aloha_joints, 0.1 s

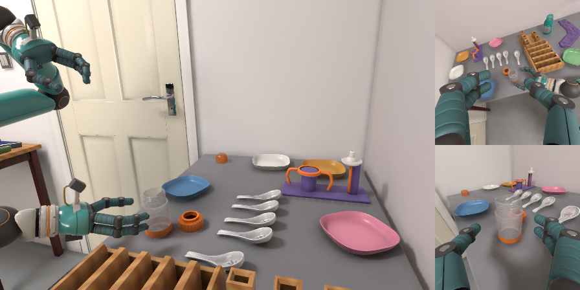R joints 76 4 -60 89 -12 -46 145, 509 299 71, 65 72 -23, 74 -67 0, 92, tips 0 -55 146, 12 53 147, -12 54 147. L joints -1 89 91 139 99 -93 117, 365 348 363, 80 -7 -60, -27 -93 -26, 56, tips 0 37 146, 12 -36 146, -12 -36 146. Torso joints 362. Base. Camera 839 -148 368, -26 92 -28, 97 25 -5
[-0.022, 1.560, 1.594, 2.423, 1.733, -1.619, 2.039, 0.44, 0.000, 0.037, 0.146, 0.012, -0.036, 0.146, -0.012, -0.036, 0.146, 1.330, 0.068, -1.042, 1.548, -0.214, -0.810, 2.523, 0.73, 0.000, -0.055, 0.146, 0.012, 0.053, 0.147, -0.012, 0.054, 0.147, 0.362, 0.000, 0.000, 0.000]

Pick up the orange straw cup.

[-0.023, 1.559, 1.594, 2.424, 1.733, -1.618, 2.039, 0.45, 0.000, 0.037, 0.146, 0.012, -0.036, 0.147, -0.012, -0.036, 0.147, 1.344, 0.034, -1.030, 1.450, -0.226, -0.749, 2.531, 0.70, 0.000, -0.054, 0.146, 0.012, 0.051, 0.147, -0.012, 0.053, 0.147, 0.362, 0.000, 0.000, 0.000]
